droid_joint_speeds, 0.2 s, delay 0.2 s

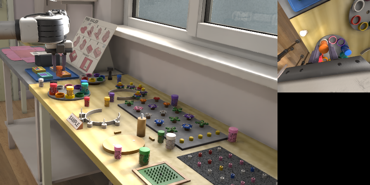R joints 47 92 -90 98 92 -89 -11, 766 25 99, 0 1 -100, 88 -47 0, 29. Torso joints 577. Base. Camera -212 -1168 488, 76 57 -31, 62 -79 5

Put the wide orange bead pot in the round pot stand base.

[0.57, -0.05, 0.09, 0.43, -0.01, -0.08, -0.58, 0.78, 0.002, 0.000, 0.000, 0.00]
